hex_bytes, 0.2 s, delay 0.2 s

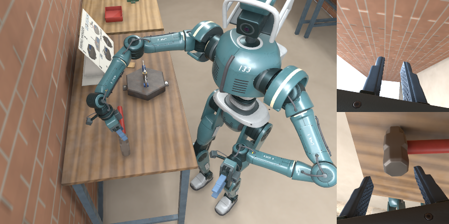R -206 996 765, 39 92 -8, -38 24 90, 64. L 169 950 461, -57 -1 -82, 8 99 -6, 26. Base. Camera 1138, 0 75 67, 100 0 0

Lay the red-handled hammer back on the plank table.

7FC7FC8008017F683B6B9800800800800800800C33800800800
